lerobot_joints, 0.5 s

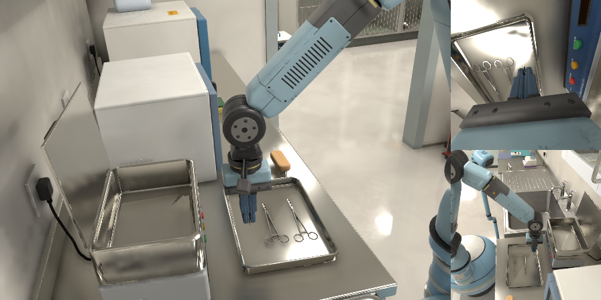R joints -85 16 -4 119 2 45 86, 233 514 78, 0 0 -100, 10 100 0, 4. Camera -457 665 623, 87 -14 -48, -20 -98 -7
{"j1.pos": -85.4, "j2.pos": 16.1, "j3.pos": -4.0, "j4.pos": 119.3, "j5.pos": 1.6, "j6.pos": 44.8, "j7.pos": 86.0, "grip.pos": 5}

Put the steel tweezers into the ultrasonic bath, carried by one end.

{"j1.pos": -85.5, "j2.pos": 13.6, "j3.pos": -3.5, "j4.pos": 115.1, "j5.pos": 1.1, "j6.pos": 51.5, "j7.pos": 86.5, "grip.pos": 0}
